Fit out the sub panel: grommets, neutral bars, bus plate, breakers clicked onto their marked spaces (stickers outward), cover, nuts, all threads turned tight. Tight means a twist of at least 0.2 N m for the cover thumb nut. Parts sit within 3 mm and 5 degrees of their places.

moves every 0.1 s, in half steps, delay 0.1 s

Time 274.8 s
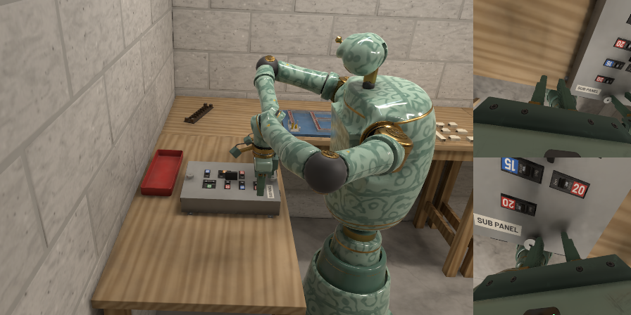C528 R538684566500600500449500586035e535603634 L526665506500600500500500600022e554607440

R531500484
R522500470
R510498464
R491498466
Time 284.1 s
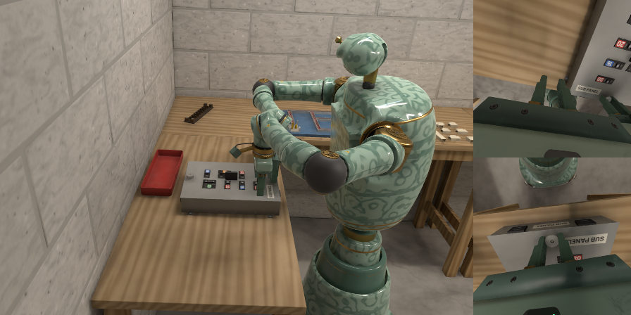C528 R542684557500600500514500401023e533625629 L526665506500600500500500600022e554607440

R501500504500540500500
R500500503500542500500
R500500503500536500500
R500500503500524500500
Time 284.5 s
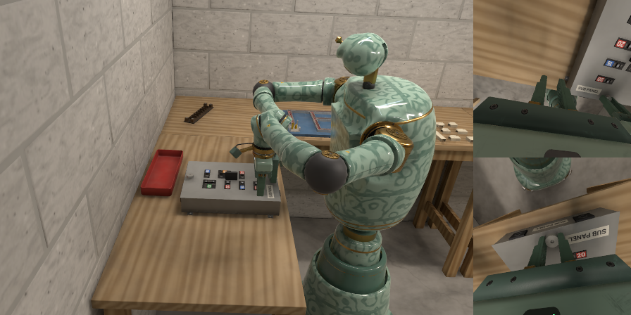C528 R542684557500600499494499400023e533627629 L526665505500600500500500600022e554607440

hold
hold
R501500502500500500500
hold
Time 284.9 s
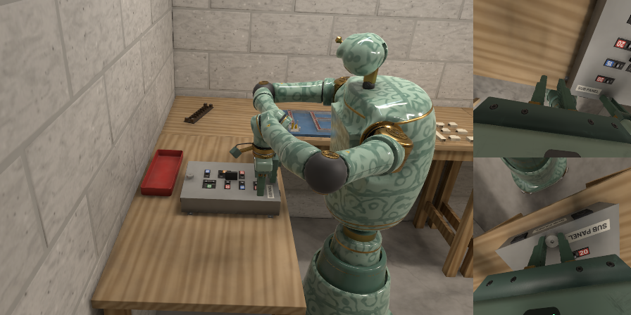C528 R542684557500600499486499401023e533627629 L526665506500600500500500600022e554607440

hold
hold
R501500502500502500537
hold
R500500503500506500500
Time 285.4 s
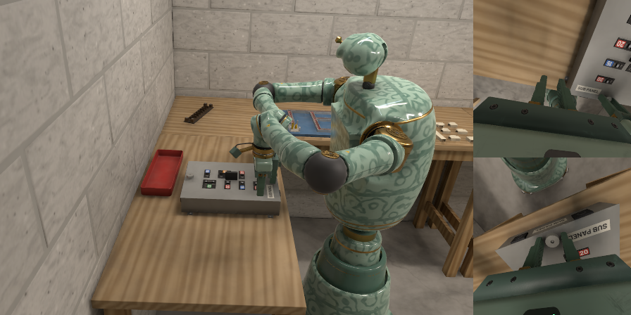C528 R542684557500600499486499401050e533627629 L526665506500600500500500600022e554607440

hold
hold
hold
R501496502
R501478502
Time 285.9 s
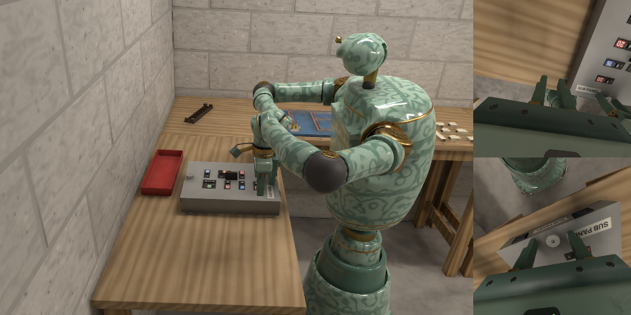C528 R542684557500600499484499401060e533628629 L526665506500600500500500600022e554607440

R502456499
R503430500
R502406503
R500392510
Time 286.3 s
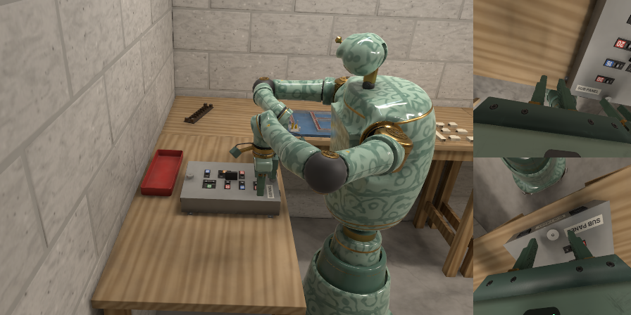C528 R542675557500600499484499401060e533622629 L526665506500600500500500600022e554607440

R499390518
R497406532
R494430545
R491464557
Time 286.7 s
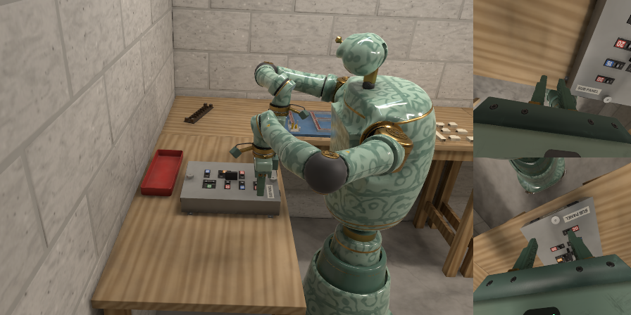C528 R541652561499600500484499401060e534607633 L526665506500600500500500600022e554607440

R490490566
R492510555
R496524534
R499520516
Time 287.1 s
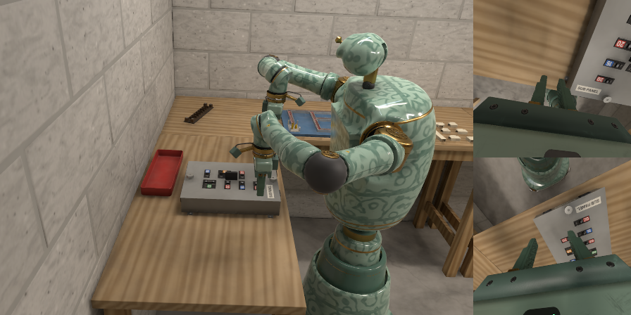C528 R539649574500600499484499401060e539605646 L526665506500600500500500600022e554607440

hold
R500500500
hold
hold
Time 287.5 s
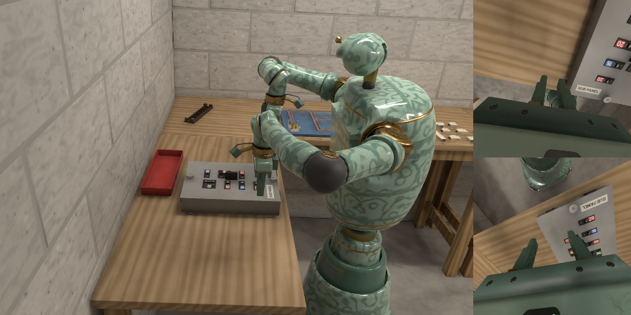C528 R539651576500600500484500401060e539607648 L526665506500600500500500600022e554607440

hold
hold
hold
hold
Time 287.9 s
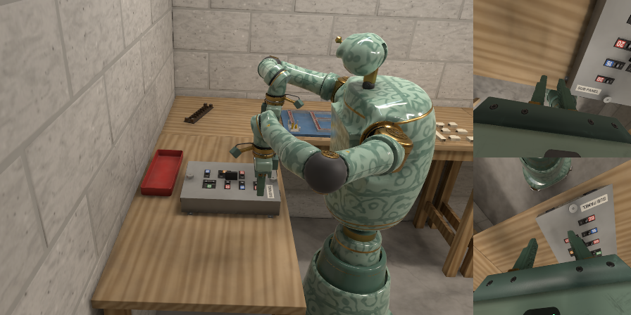C528 R539652576500600500484500401060e539607648 L526665506500600500500500600022e554607440

hold
hold
hold
hold
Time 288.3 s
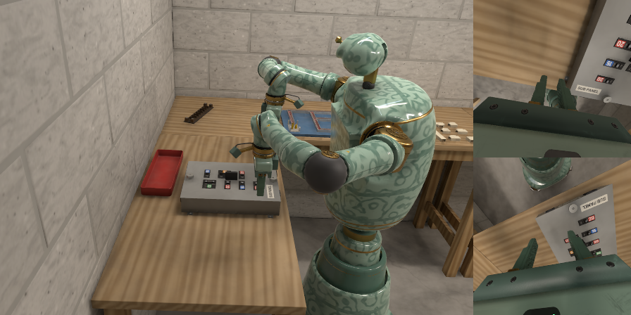C528 R539651576500600500484500401060e539607648 L526665506500600500500500600022e554607440

done
